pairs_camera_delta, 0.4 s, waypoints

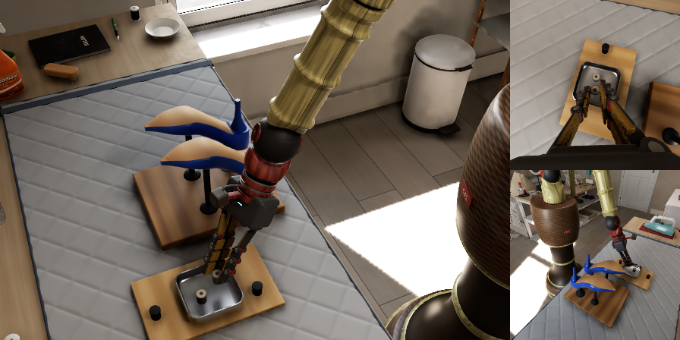R -64 183 1115, -36 85 39, -65 -53 54, 18. Camera 988, 1 -72 -70

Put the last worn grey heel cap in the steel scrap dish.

position x=-1 y=+19 z=+22 rotation rx=+0.0 ry=+0.0 rz=+0.1 grip=-18
